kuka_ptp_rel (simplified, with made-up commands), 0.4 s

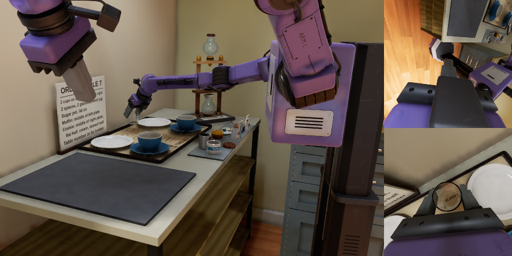R joints 67 41 118 39 -117 -58 -129, 731 -550 88, 54 -35 -77, -54 -84 0, 57. L joints 161 46 -5 66 31 -124 10, 458 481 368, -7 -53 -85, -22 -82 53, 0. Torso joints 738. Base. Camera 201 1000 464, 15 -95 -26, -99 -16 2

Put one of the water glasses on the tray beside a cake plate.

R: PTP_REL {A1 -0.76, A2 -2.41, A3 -1.93, A4 -4.93, A5 0.11, A6 5.05, A7 -2.08}
R: GRIP(47.5)
L: PTP_REL {A1 0.15, A2 0.05, A3 -0.08, A4 0.10, A5 -0.06, A6 0.02, A7 -0.02}
L: GRIP(0.3)
